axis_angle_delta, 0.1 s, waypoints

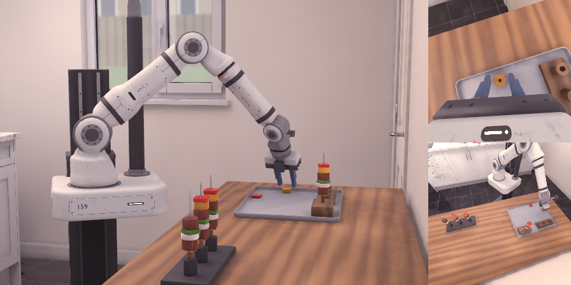R 45 644 41, -38 31 -87, 65 76 -1, 40. Base. Camera 1973 -102 432, -96 25 -12, 25 97 0

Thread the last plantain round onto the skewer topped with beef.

position: 0.0 -0.1 -1.8; rotation: 0.22 0.38 -0.90 0.4; gripper: 3.5
base: 0.0 0.0 0.0
